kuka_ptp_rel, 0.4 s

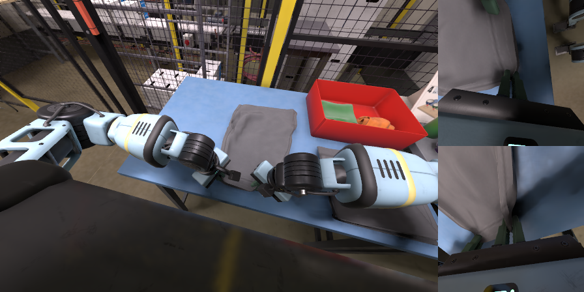R joints 108 35 -105 126 -119 62 -56, 388 -61 17, 15 28 -95, -43 -84 -32, 8. L joints 97 35 -94 126 56 -75 -25, 391 66 18, 19 -23 -95, -85 45 -28, 6. Torso joints 408. Base. Head 14 54. Camera 183 18 503, 56 14 -81, 25 -97 0

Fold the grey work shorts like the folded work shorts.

R: PTP_REL {A1 -1.93, A2 2.63, A3 0.38, A4 1.55, A5 -4.67, A6 -3.65, A7 0.55}
R: GRIP(7.7)
L: PTP_REL {A1 -1.44, A2 1.26, A3 -0.47, A4 2.25, A5 -6.55, A6 1.29, A7 2.22}
L: GRIP(6.6)
